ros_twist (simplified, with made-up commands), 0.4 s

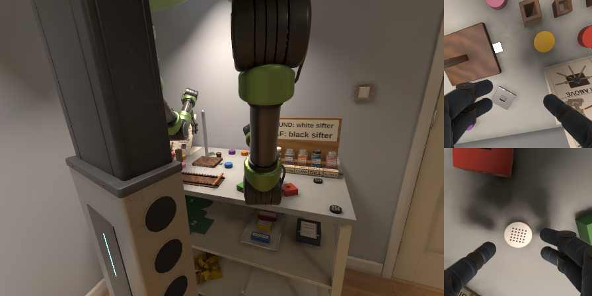R 520 -2 49, 0 0 -100, -91 42 0, 50, tips 0 -34 145, 12 33 147, -12 33 146. L 586 577 182, 2 -8 -100, 11 99 -8, 57, tips 0 38 145, 12 -37 147, -12 -37 147. Base. Camera -277 -403 478, 73 61 -31, 63 -78 -6

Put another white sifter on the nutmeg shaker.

right_twist: {linear: {x: 0.000, y: -0.001, z: 0.001}, angular: {x: 0.00, y: 0.00, z: 0.00}}
right_gripper: {position: 0.051}
right_thumb: {thumb_x: 0.000, thumb_y: 0.000, thumb_z: 0.000}
right_index: {index_x: 0.000, index_y: 0.000, index_z: 0.000}
right_middle: {middle_x: 0.000, middle_y: 0.000, middle_z: 0.000}
left_twist: {linear: {x: -0.081, y: 0.074, z: -0.180}, angular: {x: 0.13, y: 0.05, z: 0.30}}
left_gripper: {position: 0.058}
left_thumb: {thumb_x: 0.000, thumb_y: 0.000, thumb_z: 0.000}
left_index: {index_x: 0.000, index_y: 0.000, index_z: 0.000}
left_middle: {middle_x: 0.000, middle_y: 0.000, middle_z: 0.000}
cmd_vel: {linear: {x: 0.000, y: 0.000}, angular: {z: 0.000}}
